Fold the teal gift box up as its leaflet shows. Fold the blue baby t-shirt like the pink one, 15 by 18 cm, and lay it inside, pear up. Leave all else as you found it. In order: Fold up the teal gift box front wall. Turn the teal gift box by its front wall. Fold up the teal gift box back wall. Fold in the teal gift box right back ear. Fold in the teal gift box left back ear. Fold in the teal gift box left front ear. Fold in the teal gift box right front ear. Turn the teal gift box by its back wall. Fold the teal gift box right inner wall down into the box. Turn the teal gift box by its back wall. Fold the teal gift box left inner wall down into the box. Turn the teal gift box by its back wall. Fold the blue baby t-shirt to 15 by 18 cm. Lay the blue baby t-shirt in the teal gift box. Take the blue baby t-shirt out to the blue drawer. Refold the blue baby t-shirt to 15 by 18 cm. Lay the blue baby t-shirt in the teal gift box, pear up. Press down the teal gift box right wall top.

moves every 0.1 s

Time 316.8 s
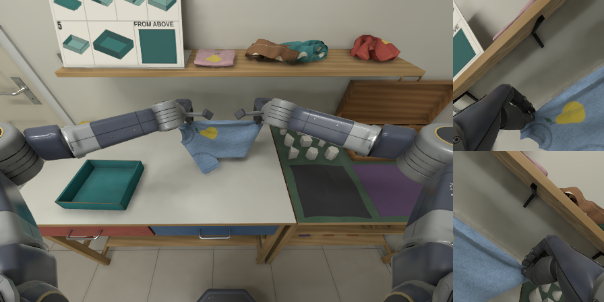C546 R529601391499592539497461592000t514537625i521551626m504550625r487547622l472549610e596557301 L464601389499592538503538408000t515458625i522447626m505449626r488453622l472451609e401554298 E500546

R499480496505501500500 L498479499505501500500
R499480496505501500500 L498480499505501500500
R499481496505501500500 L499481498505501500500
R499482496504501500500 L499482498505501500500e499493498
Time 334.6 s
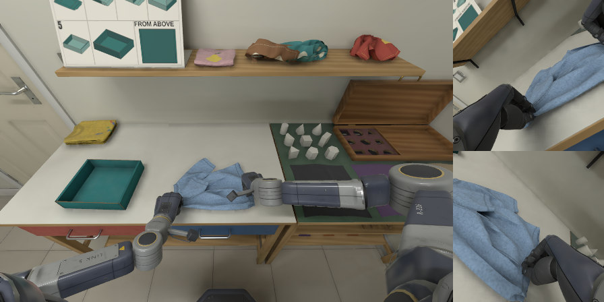C546 R520656342499600505479495598000t513538624i520548625m503549625r487547622l473549609e598578297 L455654328500591542500542409000t514456624i522447626m503449626r488453622l472451609e385600251 E500546

R501490499t504522491
R501488499i500488495
R500486499
R500485499
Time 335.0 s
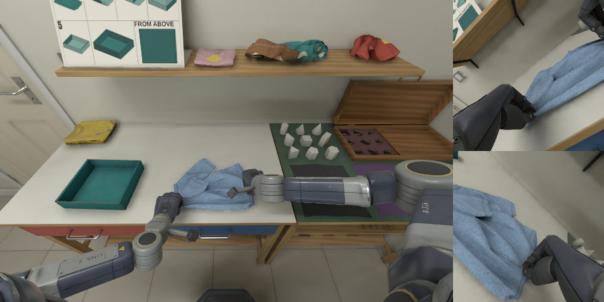C546 R520651342499600505479495598000t512538624i517548625m503548626r487547622l473549609e599576297 L455654328500591542500542409000t514456624i522447626m503449626r488453622l472451609e385600251 E500546

R500485500e500488503
R500490499
hold
hold
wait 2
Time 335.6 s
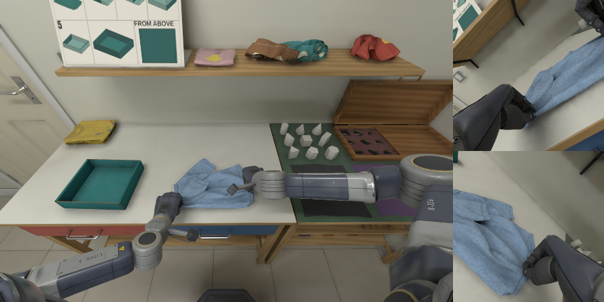C546 R520647342499600505479495598000t512538624i517548625m503548626r487547622l473549609e599572297 L455654328500591542500542409000t514456624i522447626m503449626r488453622l472451609e385600251 E500546

R501492501502501501500 L500494505
R501484503503503501500 L500489511
R501481503504503500500 L500487514499500500500
R500482503504503500500e500492502 L500487514498500500500
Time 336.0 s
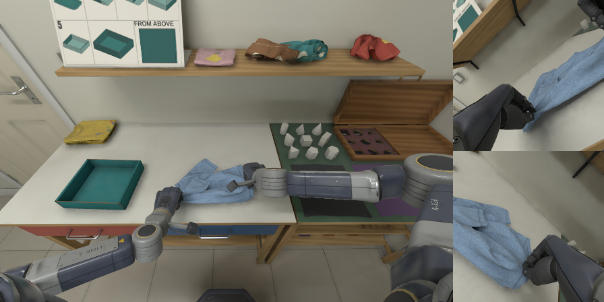C546 R520642344499600509482491598000t512538624i517548625m503548626r487547622l473549609e600571297 L455651332500591541500541409000t514456624i522447626m503449626r488453622l472451609e385599254 E500546

R501482504504503501500 L501487513
R501482503504503501500 L500487513499500500500e500492515
R501481503504503500500 L500487514e499491516
R501481503504503500500 L500487514499500500500
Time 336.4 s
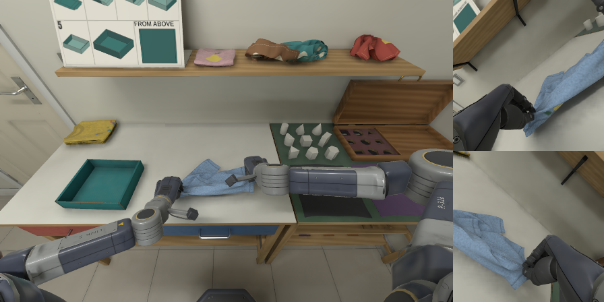C546 R520634346498599515487485598000t512538624i517548625m503548626r487547622l473549609e600568297 L455645338500592539500539408000t514456624i522447626m503449626r488453622l472451609e385596260 E500546

R500482503504503501500 L500487513
R501482504505504501500 L500486513499500500500
R501480507505503500500e497492503 L500485515
R500479511504502500500e496489504 L500483517
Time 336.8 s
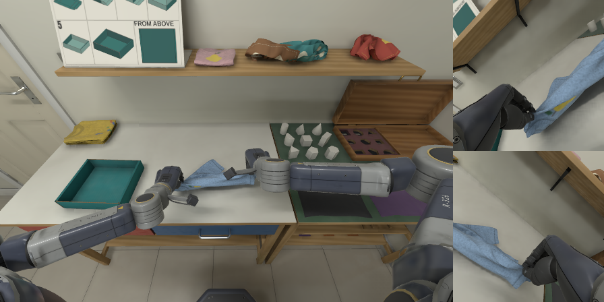C546 R521626349498598522492478597000t512538624i517548625m503548626r487547622l473549609e600565298 L455639345500593537500537407000t514456624i522447626m503449626r488453622l472451609e385592266 E500546

R500480513503502500500e498490503 L500482517
R501480514503502500500e499491502 L501481517
R501479513504503501500e496491503 L501481517
R501479513504503501500 L501481517
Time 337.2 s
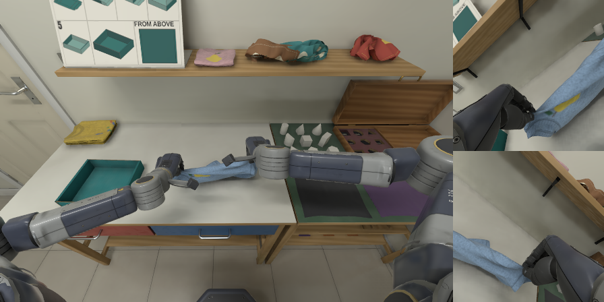C546 R521617355499596527495473596000t512538624i517548625m503548626r487547622l473549609e599561299 L455632353500593537500537407000t514456624i522447626m503449626r488453622l472451609e385587272 E500546

R500479513504502500500 L501481517
R500480513504502500500t505523491 L501481517
R501479513504502500500 L501481517
R501479513504502500500e497490502 L501481517
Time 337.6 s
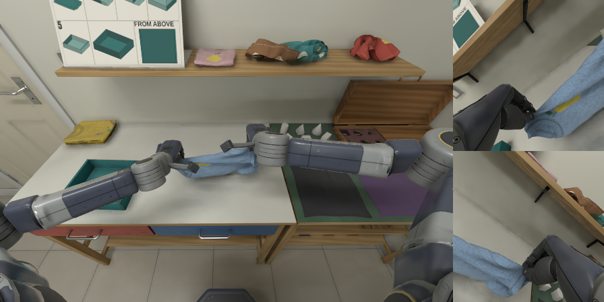C546 R521608361500595532498468595000t512538624i518548625m503548626r487547622l473549609e598558300 L456624361500593537500537407000t514456624i522447626m503449626r488453622l472451609e387582278 E500546

R501481512504501500500e497490502 L501482515e503485513
R501483512503501500500e499492501 L500483514501500500500
R501483512503500500500 L500483514
R501484512503500500500 L501484513501500500500
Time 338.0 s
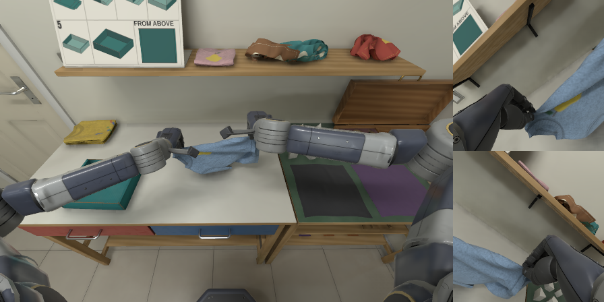C546 R521600368500593537500463593000t512538624i518548625m503548626r487547622l473549609e597554300 L456616368500593538500538407000t514456624i522447626m503449626r488453622l472451609e388576283 E500546

R500483512503500500500 L501483513502500500500
R500483512503500500500 L501484513
R501483511503500500500 L501484513
R501483512503500501500e498492501 L500483513501500500500e504486509
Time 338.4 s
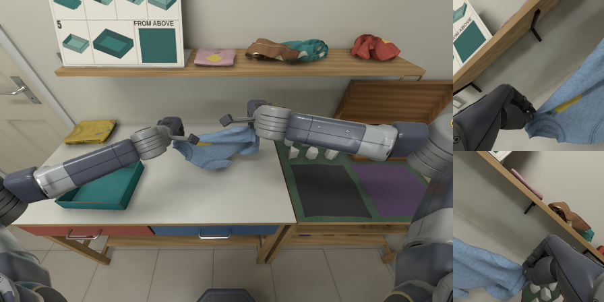C546 R521593373500592540500460592000t512538624i518548625m503548626r487547622l473549609e596552300 L456609374500592539500539408000t514456624i522447626m503449626r488453622l472451609e390572286 E500546

R501483512503500501500 L500483514
R501484510503500500500 L501484512502500500500
R501491506 L501490507
hold
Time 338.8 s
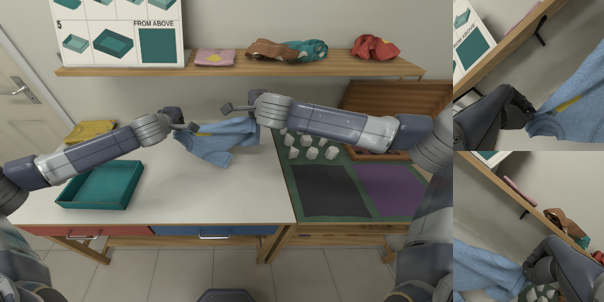C546 R521587378500590543500457590000t512538624i518548625m503548626r487547622l473549609e595549301 L457603379500591541500541409000t514456624i522447626m503449626r488453622l472451609e391568289 E500546

R500499499
hold
hold
hold
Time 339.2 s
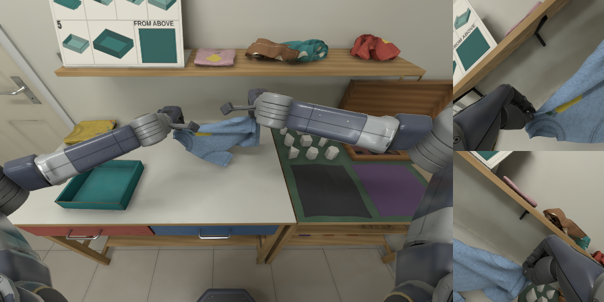C546 R521587378500590544500456590000t512538624i518548625m503548626r487547622l473549609e595549301 L457603380500591541500541409000t514456624i522447626m503449626r488453622l472451609e391568289 E500546

L500500499
L500501498
hold
L500499499
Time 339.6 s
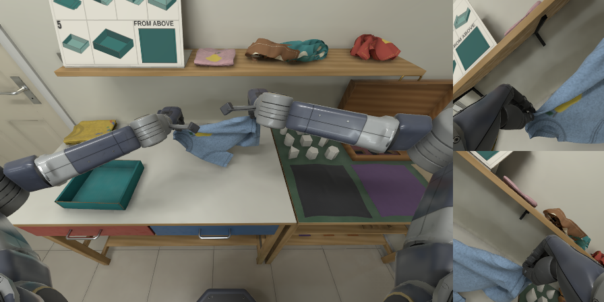C546 R521587378500590544500456590000t512538624i518548625m503548626r487547622l473549609e595549301 L456604379500591541500541409000t514456624i522447626m503449626r488453622l472451609e391568288 E500546

hold
hold
hold
hold
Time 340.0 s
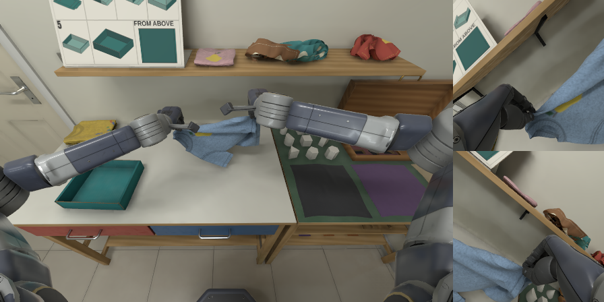C546 R521587378500590544500456590000t512538624i518548625m503548626r487547622l473549609e595549301 L456603380500591541500541409000t514456624i522447626m503449626r488453622l472451609e391568288 E500546

hold
hold
hold
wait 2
R501503504501500500500 L501493503502500500500
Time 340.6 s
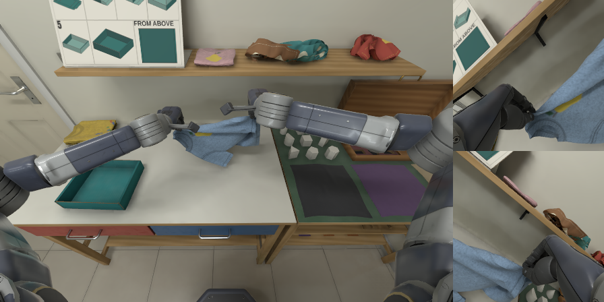C546 R521587378500590544500456590000t512538624i518548625m503548626r487547622l473549609e595549301 L456603380500591541500541409000t514456624i522447626m503449626r488453622l472451609e391568288 E500546

R502507509502500500500 L501487507505500500500
R502509511503500500500 L502484509507500500500
R502509511503500500500 L502484509507500500500
R502508511503500500500 L502484509507500500500e503497504
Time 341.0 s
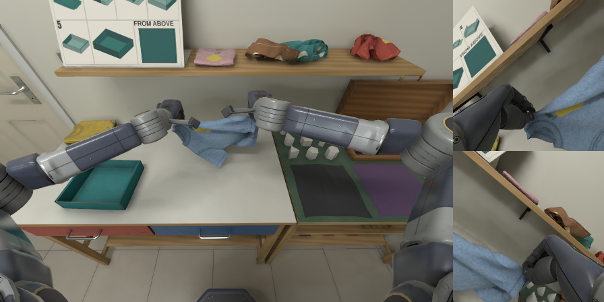C546 R522591383500588547500453588000t512538624i518548625m503548626r487547622l473549609e594553302 L457597384500587549500549413000t514456624i522447626m503449626r488453622l472451609e392569289 E500546

R502508511e496505503 L502484509507500500500
R502508511502500500500 L502484509508500500500
R502508511503500500500 L502485510508500500500
R501510511 L501491511506500500500
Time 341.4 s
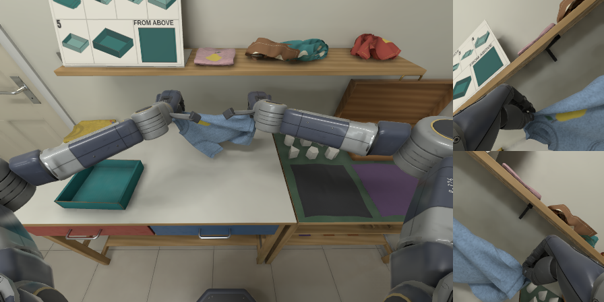C546 R523594389500587550499450587000t512538624i518548624m503548626r487547622l473549609e593556303 L458590389500581558500558419000t514456624i522447626m503449626r488453622l472451609e393568291 E500546

R501511512502500500500 L501495511506499500500
R500511512502500500500 L502497511506500500500
R500511511502500500500 L502498511505500500500
R500510511502500501500e493507504 L501498511506500500500e504504503
